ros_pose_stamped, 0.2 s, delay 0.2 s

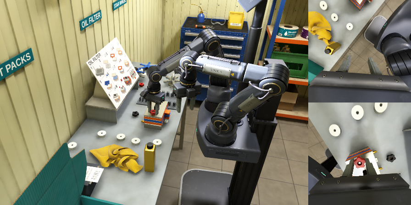R 421 78 113, 0 1 -100, 92 -39 0, 34. L 251 270 280, 1 0 -100, -87 -49 -1, 52. Base. Camera 244 1238 918, 12 -83 -54, -99 -16 2
right_pose: {position: {x: 0.4215, y: 0.0777, z: 0.1131}, orientation: {x: -0.834, y: -0.551, z: -0.004, w: 0.002}}
right_gripper: {position: 0.0343}
left_pose: {position: {x: 0.2508, y: 0.2699, z: 0.2804}, orientation: {x: -0.864, y: 0.503, z: -0.001, w: 0.003}}
left_gripper: {position: 0.0519}
base: {forward: 0.0000, left: 0.0000, turn_left: 0.000}

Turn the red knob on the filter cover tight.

right_pose: {position: {x: 0.4213, y: 0.0779, z: 0.1133}, orientation: {x: -0.959, y: -0.283, z: -0.004, w: 0.001}}
right_gripper: {position: 0.0493}
left_pose: {position: {x: 0.2509, y: 0.2699, z: 0.2803}, orientation: {x: -0.864, y: 0.503, z: -0.001, w: 0.003}}
